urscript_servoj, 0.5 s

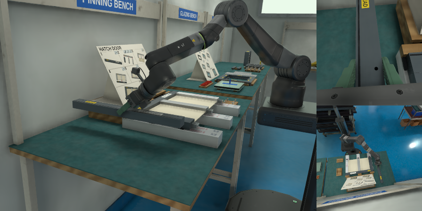R joints -49 67 45 130 -44 77, 639 540 894, 73 2 -68, 3 -100 0, 45. Torso joints 483. Base. Camera 86 1375 1202, 42 -87 -28, -90 -44 4
servoj([-0.8471, 1.1710, 0.7862, 2.2621, -0.7609, 1.3454])
rq_move(151)
set_torso([0.483])
set_base([0.000, 0.000, 0.0000])

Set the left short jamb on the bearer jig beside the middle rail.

servoj([-0.8292, 1.0362, 1.0290, 2.1815, -0.5787, 1.3487])
rq_move(175)
